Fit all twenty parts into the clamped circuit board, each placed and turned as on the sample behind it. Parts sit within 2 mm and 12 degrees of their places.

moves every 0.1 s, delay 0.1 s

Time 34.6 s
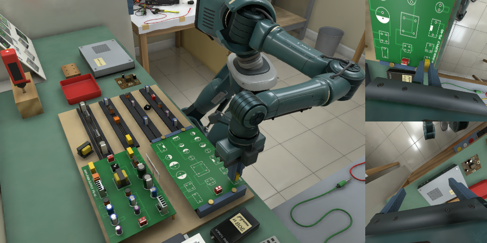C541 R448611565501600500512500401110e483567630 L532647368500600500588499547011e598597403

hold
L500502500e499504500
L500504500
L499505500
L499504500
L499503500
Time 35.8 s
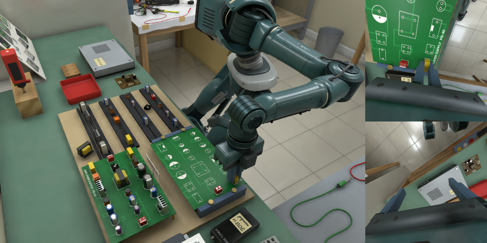C541 R448611565501600500512500401110e483567630 L532650368501600500588499547011e597598403

hold
hold
hold
L500499500
L500489500
L498479501500500500504
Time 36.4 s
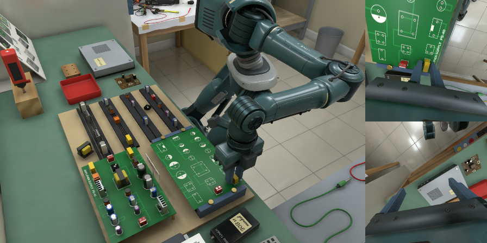C541 R448611565501600500512500401110e483567630 L532650368501600500588499547021e597598403

L490480506
L480487512e488500491
L465494520e480499485
L452499527e470495479
L445500532e461493476
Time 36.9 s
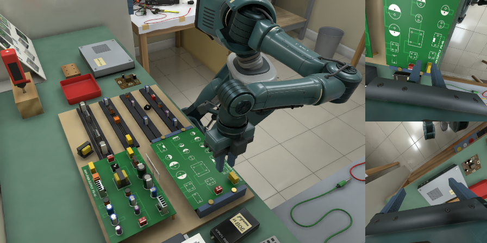C541 R448611565501600500512500401110e483566630 L523642373500600500588500547025e592597399

L443500533e454490476
L442500534e449488478
L442501534
L442500533
L443500533
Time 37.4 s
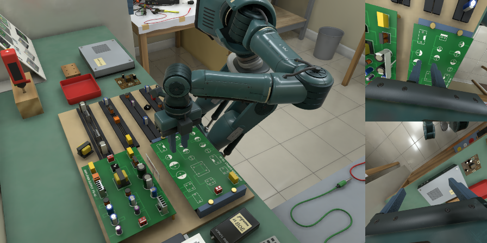C541 R448611565501600500512500401110e483566630 L493642390501600500588499547025e567591387

L442500533
L444501532
L452506528
L464510521
L479508512
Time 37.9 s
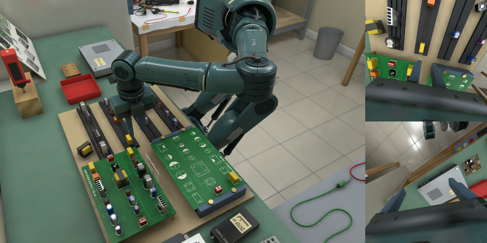C541 R448611565501600500512500401110e483566630 L464643407501600500588499547025e535584386

L491503504500500501500
hold
L500500500
hold
hold
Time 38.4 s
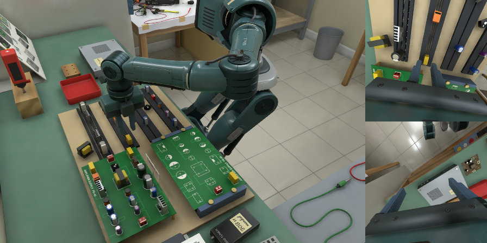C541 R448611565501600500512500401110e483566630 L458645410500600500588500547025e528584388

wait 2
L500506499
L501512499
L501517499e498500501
L500519499
L500516499
